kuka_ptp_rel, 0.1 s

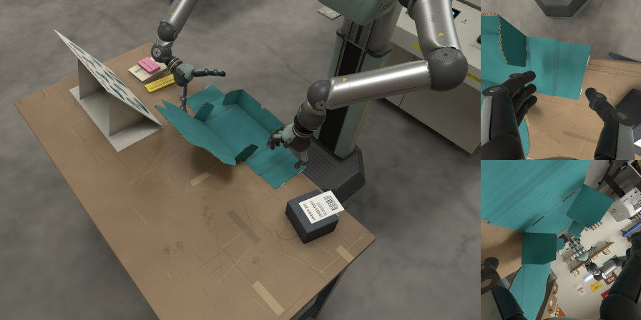R joints 74 37 -118 55 -17 72 -16, 573 -171 86, -20 89 -41, -84 6 54, 126, tips 0 -102 125, 23 102 129, 0 102 129, -23 101 129. L joints 87 49 -106 96 -61 6 47, 534 229 96, 0 -25 -97, 0 97 -25, 80, tips 0 50 145, 23 -48 147, 0 -48 147, -23 -48 147. Torso joints 795. Base. Camera 1143 722 1053, -39 -47 -79, -78 63 1

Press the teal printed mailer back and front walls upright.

R: PTP_REL {A1 -0.01, A2 -0.03, A3 0.03, A4 0.06, A5 -0.01, A6 -0.09, A7 0.02}
L: PTP_REL {A1 1.64, A2 -2.61, A3 -0.37, A4 0.63, A5 -1.08, A6 -0.05, A7 3.35}
L: GRIP(95.9)
